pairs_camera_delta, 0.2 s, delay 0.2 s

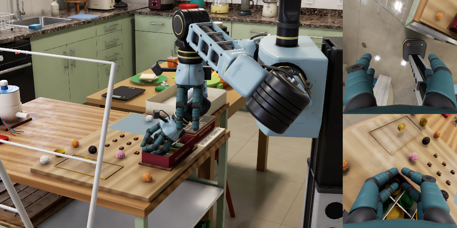R -73 113 1610, -70 67 26, -25 -57 78, 5, tips 18 -11 131, 19 10 131, -19 11 131, -19 -11 131. L 44 4 1184, 0 94 33, 11 -33 94, 112, tips 19 66 131, 19 -66 131, -19 -66 131, -19 66 131. Base. Camera 708, 0 -94 -33

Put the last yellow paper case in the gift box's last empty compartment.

R: position x=+0 y=-24 z=-8 grip=+1 thumb thumb_x=+0 thumb_y=+1 thumb_z=+0 index index_x=+0 index_y=+1 index_z=+0 middle middle_x=+0 middle_y=+0 middle_z=+0 ring ring_x=+0 ring_y=+0 ring_z=+0 | L: position x=+0 y=+0 z=+0 rotation rx=+0.0 ry=+0.0 rz=+0.1 | base forward=+0 left=+0 turn_left=+0.0
